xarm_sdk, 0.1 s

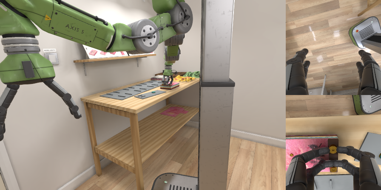R 199 -629 38, 10 -4 -99, 36 93 0, 14, tips 17 -15 130, 18 15 130, -18 5 129, -18 -5 129. L 290 510 194, 0 0 -100, -56 -83 0, 126, tips 18 74 147, 18 -74 147, -18 -74 147, -18 74 147. Base. Camera -43 743 324, 32 -91 -25, -95 -31 -7
right.set_servo_cartesian([198.7, -629.2, 37.7, 180.0, 6.1, 159.0])
right.set_gripper_position(92)
right.move_thumb(17.4, -14.8, 130.0)
right.move_index(18.4, 14.8, 129.8)
right.move_middle(-18.4, 5.2, 128.9)
right.move_ring(-18.4, -5.0, 128.6)
left.set_servo_cartesian([290.4, 509.6, 194.3, 180.0, -0.1, -34.4])
left.set_gripper_position(850)
left.move_thumb(18.4, 74.0, 146.6)
left.move_index(18.4, -74.1, 146.5)
left.move_middle(-18.4, -74.1, 146.5)
left.move_ring(-18.4, 74.1, 146.5)
base.move(0.0, 0.0, 0.0)

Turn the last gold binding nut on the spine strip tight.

right.set_servo_cartesian([197.6, -630.7, 37.2, 180.0, 6.1, 152.5])
right.set_gripper_position(0)
right.move_thumb(18.2, 2.9, 117.8)
right.move_index(18.4, -12.4, 111.4)
right.move_middle(-18.4, -18.0, 109.6)
right.move_ring(-18.4, 18.0, 109.5)
left.set_servo_cartesian([290.5, 509.4, 194.4, 180.0, 0.0, -34.4])
base.move(-0.1, -0.2, 0.0)
